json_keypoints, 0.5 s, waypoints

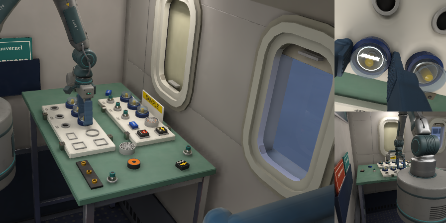R 442 18 38, -2 0 -100, 0 100 0, 57. Base. Camera -18 -1403 755, 47 78 -41, 88 -47 9
{"arm": {"points": [444.1, 18.0, 157.6, 442.1, -20.3, 37.6, 442.4, 56.6, 37.7]}, "base": [0.0, 0.0, 0.000]}

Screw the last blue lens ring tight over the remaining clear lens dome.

{"arm": {"points": [469.5, -1.0, 157.2, 434.8, -13.6, 37.5, 502.1, 12.2, 37.0]}, "base": [-0.1, 0.0, 0.000]}
